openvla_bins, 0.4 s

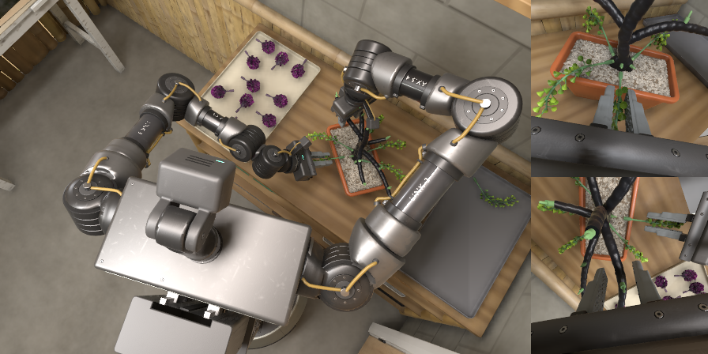R 226 -161 1034, 4 29 96, -83 55 -13, 36. L 184 -53 1150, 84 -6 54, 25 93 -28, 16. Base. Camera 1983, -4 -28 -96

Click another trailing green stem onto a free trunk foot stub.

128 132 139 128 128 128 83 135 127 131 128 128 128 23 128 128 128
